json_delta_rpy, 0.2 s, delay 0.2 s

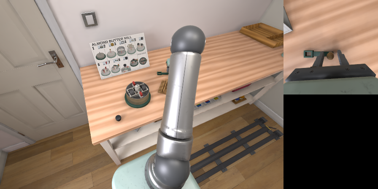R 581 -369 34, 34 -10 -93, -29 -96 0, 44. Camera 3 120 628, 58 -25 -77, -40 -92 0

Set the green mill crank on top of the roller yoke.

{"arm": {"position": {"x": 0.2, "y": 0.4, "z": 5.6}, "grip": 0.00}}
